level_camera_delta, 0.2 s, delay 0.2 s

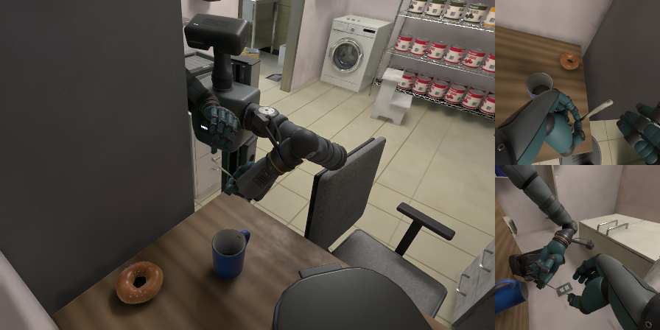R -44 405 602, -11 40 -91, 59 -71 -38, 28, tips 15 25 124, 21 68 125, 4 68 125, -12 69 122, -28 71 109. L -9 480 560, -46 60 66, 48 -46 75, 0, tips 18 -36 106, 20 -51 107, 6 -45 65, -10 -42 57, -22 -41 52. Camera 640, 4 61 79, 100 -7 0

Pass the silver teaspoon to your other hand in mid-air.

R500502502496498507501t500500500i500500500m500500500r500500500l500500500 L500490499506499502501t500496498i500502499m500500500r500500500l500500500
